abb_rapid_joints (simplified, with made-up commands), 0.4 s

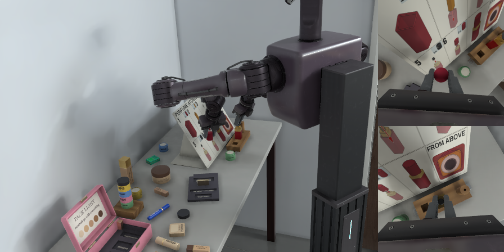R joints 22 8 -21 83 -43 -71 -131, 594 -76 112, 41 12 -90, 27 -96 0, 13. L joints 79 51 -101 115 -55 -35 -46, 489 156 161, 45 -8 -89, -17 -99 0, 29. Torso joints 836. Base. Camera -933 1017 971, 80 -43 -42, -50 -86 -9
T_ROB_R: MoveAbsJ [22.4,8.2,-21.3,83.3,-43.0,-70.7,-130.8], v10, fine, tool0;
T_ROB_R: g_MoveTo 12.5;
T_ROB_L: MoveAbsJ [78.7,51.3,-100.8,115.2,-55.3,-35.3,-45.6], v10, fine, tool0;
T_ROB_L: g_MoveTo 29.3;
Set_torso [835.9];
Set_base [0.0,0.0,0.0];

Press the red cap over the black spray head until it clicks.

T_ROB_R: MoveAbsJ [22.5,8.7,-22.0,82.7,-42.3,-69.8,-130.8], v20, fine, tool0;
T_ROB_R: g_MoveTo 25.6;
T_ROB_L: g_MoveTo 1.4;
Set_base [0.1,0.0,0.0];
